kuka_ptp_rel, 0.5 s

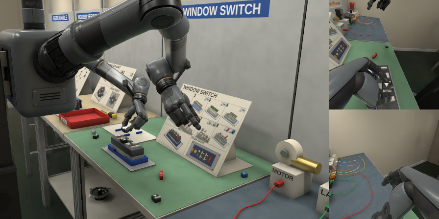R joints 115 84 -125 126 -105 106 24, 397 -377 245, 44 -46 -77, -71 -70 1, 45, tips 17 4 124, 27 88 125, 6 44 75, -13 40 66. L joints 68 54 -93 90 -43 61 139, 381 34 114, -68 3 -74, -13 98 16, 9, tips 16 -30 123, 25 -65 125, 6 -45 64, -14 -42 57. Torso joints 734. Base. Camera -178 -1046 521, 55 79 -26, 82 -57 2

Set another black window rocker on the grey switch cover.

R: PTP_REL {A1 0.01, A2 0.06, A3 -0.02, A4 0.04, A5 -0.03, A6 0.00, A7 0.00}
R: GRIP(45.2)
L: PTP_REL {A1 -0.68, A2 -3.04, A3 -0.22, A4 -1.68, A5 -0.02, A6 -3.32, A7 1.63}
L: GRIP(0.0)
L: SET_thumb({thumb_x -0.3, thumb_y 8.0, thumb_z 2.5})
L: SET_index({index_x 0.0, index_y -5.8, index_z 2.4})
L: SET_ring({ring_x -0.2, ring_y -1.2, ring_z -0.7})
